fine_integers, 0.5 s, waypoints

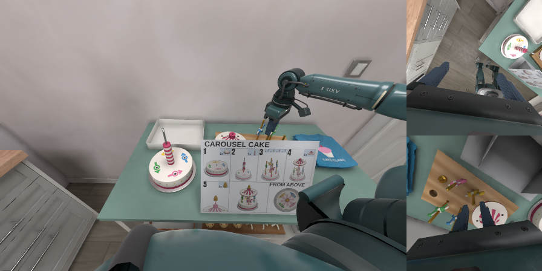R 415 -460 197, -1 0 -100, -32 95 1, 26. L 458 316 538, 0 0 -100, 0 -100 0, 110. Base. Head -22 41. Camera 108 -31 556, 70 -28 -66, -37 -93 0
41503,-46006,19708,5083,-30927,-85,2567,45795,31561,53792,-31415,-21,-11,11000,0,0,0,-3825,7160

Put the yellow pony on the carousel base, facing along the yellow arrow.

41610,-46102,16210,5879,-30764,-90,667,45794,31558,53790,-31414,-21,-9,11000,4,-6,-2,-3822,7159
